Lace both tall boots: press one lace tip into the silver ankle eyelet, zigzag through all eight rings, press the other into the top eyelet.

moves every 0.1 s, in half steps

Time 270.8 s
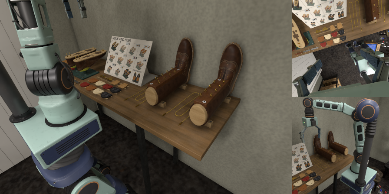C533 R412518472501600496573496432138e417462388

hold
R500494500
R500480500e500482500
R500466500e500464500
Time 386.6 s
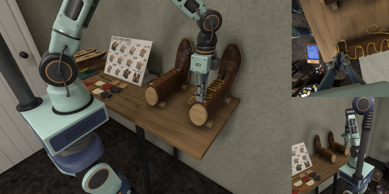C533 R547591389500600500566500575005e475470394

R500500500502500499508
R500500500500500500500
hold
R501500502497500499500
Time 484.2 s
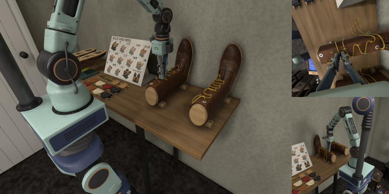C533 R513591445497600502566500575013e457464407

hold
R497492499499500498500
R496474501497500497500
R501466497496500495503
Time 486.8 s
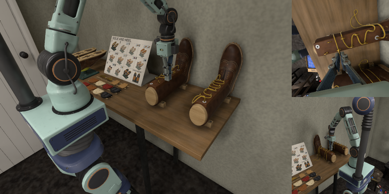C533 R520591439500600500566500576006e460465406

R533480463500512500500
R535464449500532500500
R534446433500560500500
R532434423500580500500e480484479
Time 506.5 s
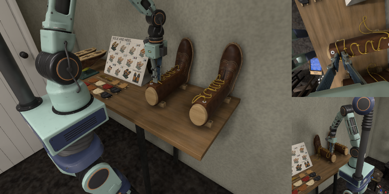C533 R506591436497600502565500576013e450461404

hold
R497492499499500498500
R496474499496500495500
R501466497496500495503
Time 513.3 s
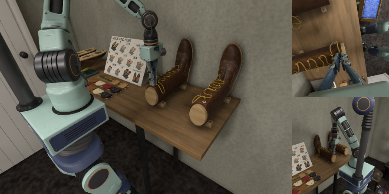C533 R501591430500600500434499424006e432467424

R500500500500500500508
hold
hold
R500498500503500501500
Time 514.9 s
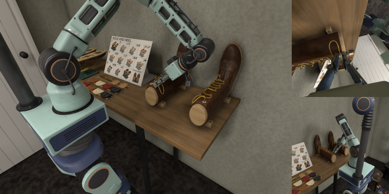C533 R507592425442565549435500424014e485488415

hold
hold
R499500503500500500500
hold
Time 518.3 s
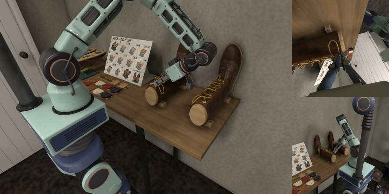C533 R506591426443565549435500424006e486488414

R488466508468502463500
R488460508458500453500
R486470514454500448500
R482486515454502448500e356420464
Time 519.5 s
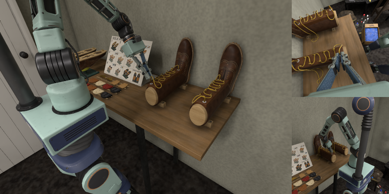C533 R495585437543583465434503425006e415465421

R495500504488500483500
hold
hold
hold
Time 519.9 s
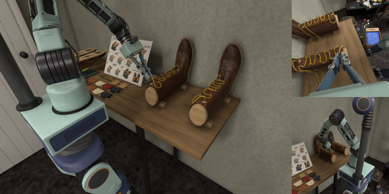C533 R495585437547580463435503424006e410469425

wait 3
R500502500
R500506500
R502510499
R501512497
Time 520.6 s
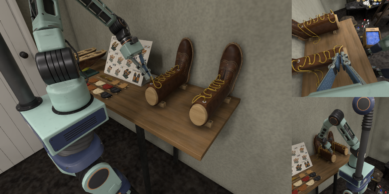C533 R495586437547580463434503425006e410469426

R501510497
R500506500
R500504500
R500504500
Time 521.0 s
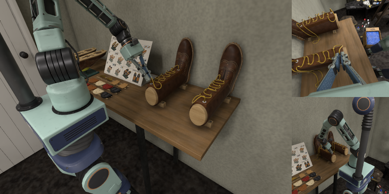C533 R495588437547580463434503425006e410470427

R500504500
R500506500
R500500500
hold
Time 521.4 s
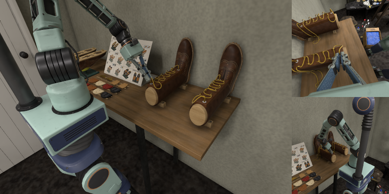C533 R495588437547580462434503425006e410470427

hold
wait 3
R500502500
hold
hold
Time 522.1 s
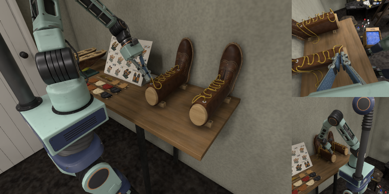C533 R495588437547580463434503425006e410470427

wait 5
R500498500
R500496500
R499496503
R497500503
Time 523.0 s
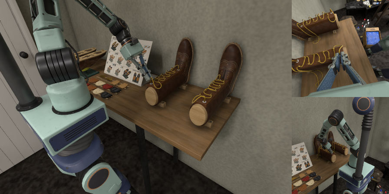C533 R495587437547580463434503425006e410470426

hold
R500504500
R500504500
R500504500
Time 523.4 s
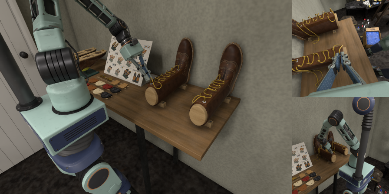C533 R495588437547580463434503425006e410470427

R500504500
R500506500500500500500
R500500500
hold
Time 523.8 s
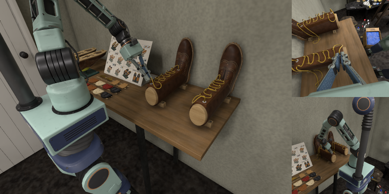C533 R494588437547580462435503424006e409470427

hold
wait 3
R501502502
hold
hold
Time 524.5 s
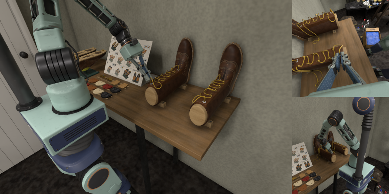C533 R494588437547580462434503425006e410470427

R500502500500500500500
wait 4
R500498500
R501496502
R499496503
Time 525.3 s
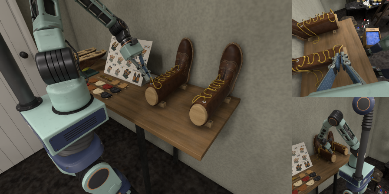C533 R494587437547580462434503425006e409470427

R499500503
hold
R500504500
R500504500
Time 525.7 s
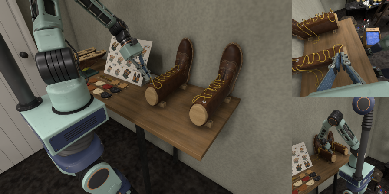C533 R494588437547580462434503425006e409470427

R500504500
R500504500
R500506500
R500500500500500500500
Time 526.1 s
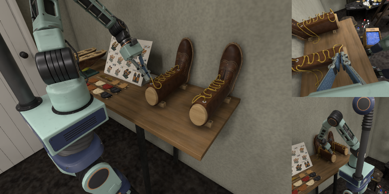C533 R494588437548579462434503425006e409471428

hold
hold
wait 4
R501502502
hold
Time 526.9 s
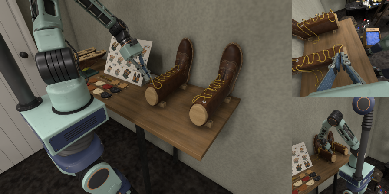C533 R494588437547579462434503425006e409471428

hold
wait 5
R500498500
R502496499
R504496499
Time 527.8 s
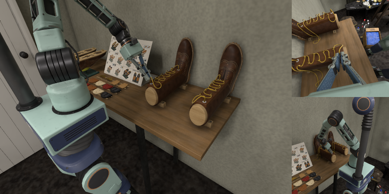C533 R494587437547579462434503425006e409470427

hold
R503502501
R500504500
R500506500
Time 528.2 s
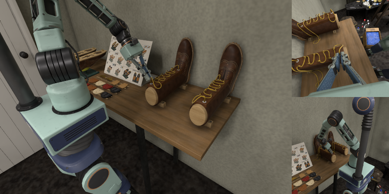C533 R495588437547579462434503425006e409471428

hold
R500504500
R500506500501500502500
R500500500500500500500
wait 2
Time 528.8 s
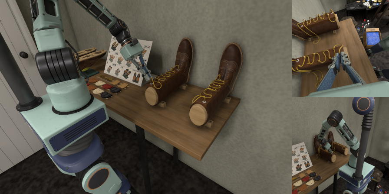C533 R495588437548579462434503425006e409471428

hold
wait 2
R500502500501500502500
hold
hold
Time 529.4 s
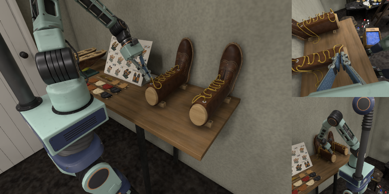C533 R495588437547580462434503425006e410471428

hold
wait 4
R500498500
R498496501
R494496502
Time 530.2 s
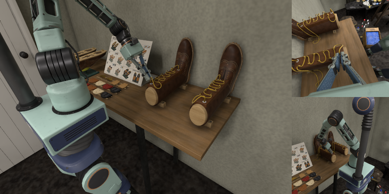C533 R495587437547580462434503425006e410470427

R494500502
hold
R500504500
R500504500
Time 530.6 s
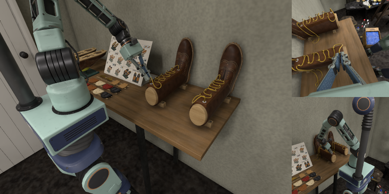C533 R494588438547580462434503425006e409470427

R500504500
R500506500
hold
R500500500
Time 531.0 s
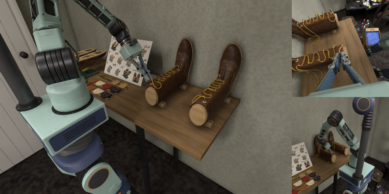C533 R494588438547579462434503425006e409471428

hold
hold
hold
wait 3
R500496500
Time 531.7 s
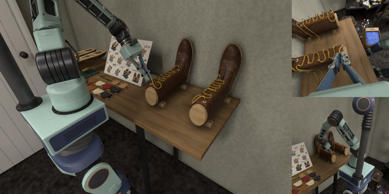C533 R494588438547580462434503425006e409470427

R500494500
R503494497
R506498492
R507502491
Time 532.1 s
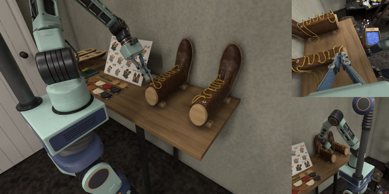C533 R495587437547580462434503425006e410470427

hold
R500504500
hold
R500504500
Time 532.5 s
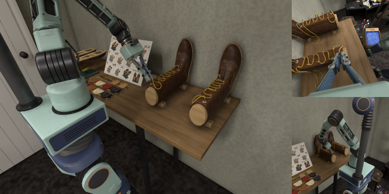C533 R495588436547580462434503425006e410470427

R500504500
R500504500
R500504500
R500506500
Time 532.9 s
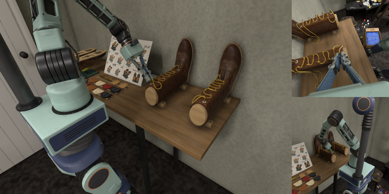C533 R495588436547579462434503425006e410470428

R500500500
hold
hold
hold
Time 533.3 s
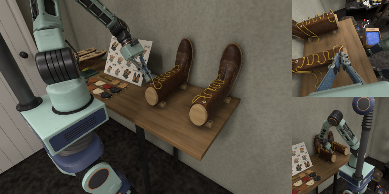C533 R495588436547580462434503425006e410470427

hold
hold
R500502500
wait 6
R501500502497502503500
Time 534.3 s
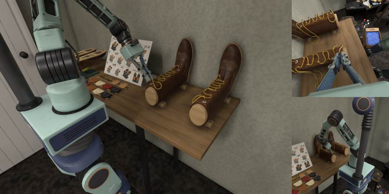C533 R495588436547580462434503425006e410470428

R502500506491504510500
R504500505491504510500
hold
R500502500
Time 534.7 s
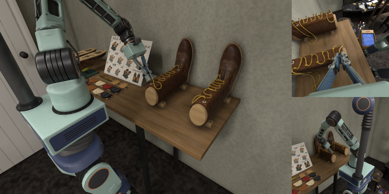C533 R496588437542580457432495426006e413472430

hold
R501504502
R501504502
R501506502
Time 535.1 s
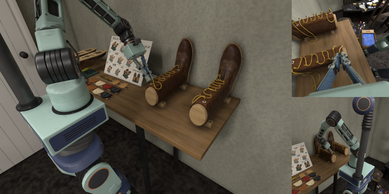C533 R496588437542580457433496426006e413472431

hold
R501506502
R501506502
R501508502
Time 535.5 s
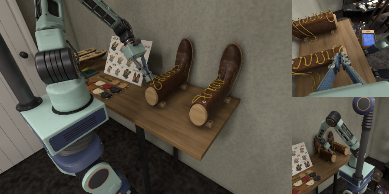C533 R496589437542579457432496426006e413473431

R500500500500500500500
hold
hold
hold
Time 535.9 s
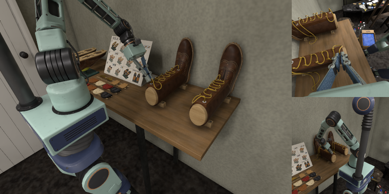C533 R496589437542580457432496426006e413473431

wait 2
R501500502501500502500
R501502502
R500506500503500503500
R500510500506500504500
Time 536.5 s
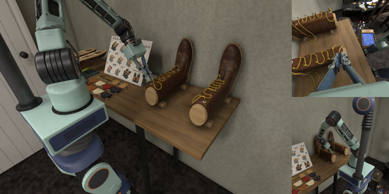C533 R496589437541580457432495426006e414472431

R500514500506500504500
R501516502504500505500
R501514502504500505500
R500516500506500506500
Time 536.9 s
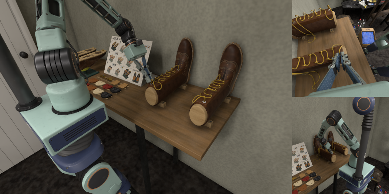C533 R496590437539582459432495427006e416471430

R500520500506500506500
R501502502500500500500
hold
hold
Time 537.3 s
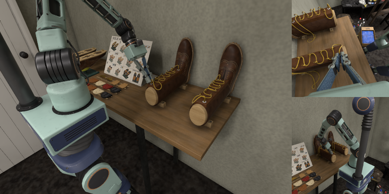C533 R496591437538583459432495427006e416471430

hold
hold
hold
R501498502501498502500
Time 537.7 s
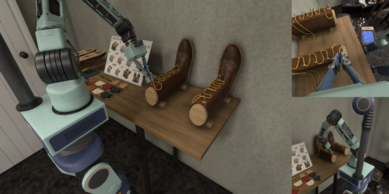C533 R496591437538583460432495427006e416471430

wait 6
R500500500500500500500
hold
hold
hold
R500500500500500500516
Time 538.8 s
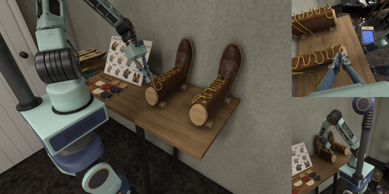C533 R496591437537584460433495426006e417470429

hold
hold
hold
R499496503
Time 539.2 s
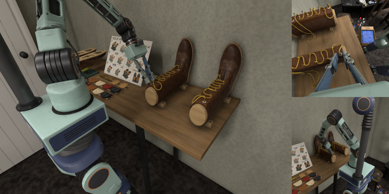C533 R496590437538584460433495426022e417470429

R496486506
R491470510
R486452514
R488446513501494504500
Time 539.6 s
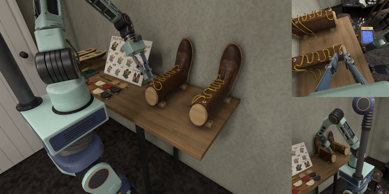C533 R494584439538584460433495426022e416467425

R494454506505476515500
R500462500507458527500
R504468494511444536500
R505472496513436542500
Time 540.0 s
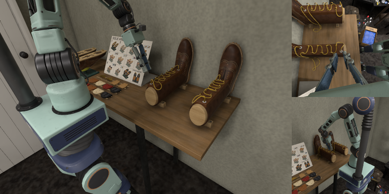C533 R493575440530592475458489410022e424457406

R506476494513434544500
R506478494513434544500
R507478495513434542500
R511470494512438540538
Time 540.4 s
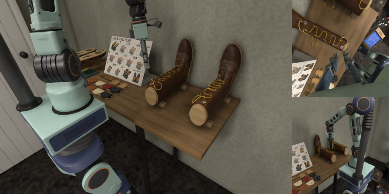C533 R494570438505600494510494401022e432454394

R518452490507456532500
R526436484502474523500
R531426480499488515500
R532430482498498511500
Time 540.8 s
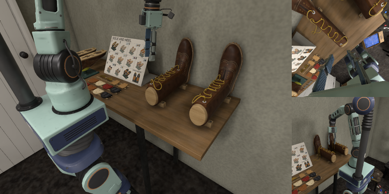C533 R500557435487599497532501405060e437455397

R523450488496500508500
R513472493
hold
R501498497498500501500
